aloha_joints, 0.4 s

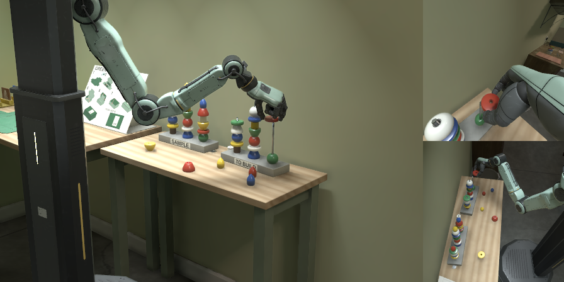R joints 55 22 101 12 -81 26, 514 -480 228, 41 16 -90, 35 -94 -1, 31, tips 20 20 149, 20 86 150, 8 54 76, -13 51 67. Torso joints 677. Camera -1238 -1545 738, 76 59 -28, 61 -79 0
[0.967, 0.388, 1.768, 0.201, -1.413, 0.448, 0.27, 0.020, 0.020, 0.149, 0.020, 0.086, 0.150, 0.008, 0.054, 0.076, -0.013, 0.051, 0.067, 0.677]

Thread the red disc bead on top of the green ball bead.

[0.916, 0.402, 1.729, 0.165, -1.378, 0.486, 0.13, 0.021, 0.040, 0.145, 0.022, 0.068, 0.146, 0.008, 0.053, 0.076, -0.013, 0.051, 0.068, 0.677]
